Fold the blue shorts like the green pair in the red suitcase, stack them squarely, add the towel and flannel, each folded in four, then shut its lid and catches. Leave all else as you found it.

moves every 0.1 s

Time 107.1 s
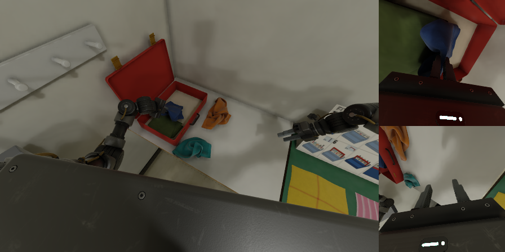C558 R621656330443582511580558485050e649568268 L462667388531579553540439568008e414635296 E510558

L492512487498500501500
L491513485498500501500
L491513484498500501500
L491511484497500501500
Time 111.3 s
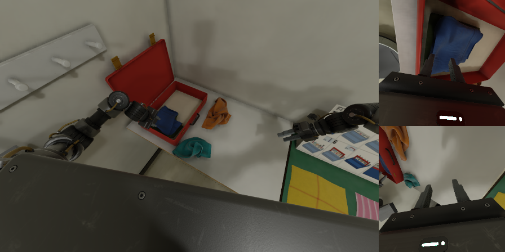C558 R621656330443582511580558485050e649568268 L450665363520591535546460579037e387614307 E510558

L503470504509500494503e479483498
L503476505508500495500e483486497
L503483504506500496500e488489498
L502491502
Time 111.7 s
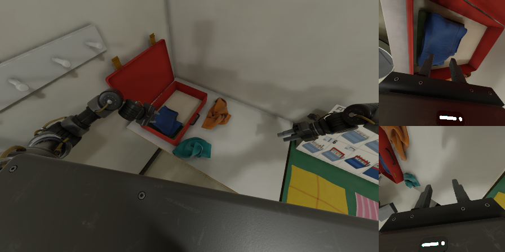C558 R621656330443582511580558485050e649568268 L451656365526586545543448574040e380608307 E510558

L501496501501500499500
hold
hold
hold
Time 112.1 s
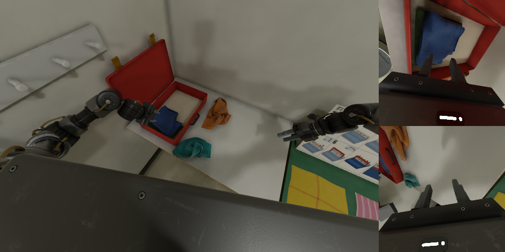C558 R621656330443582511580558485050e649568268 L452655365527585545543447573040e379608307 E510558

R492499504501502497500 L507499499e503496508
R484498510502504494500 L516497499499500501500e509491519
R474498516503507490500 L526495499498500501500e517487529
R470497521504509488500 L532495498498500501500e525485533
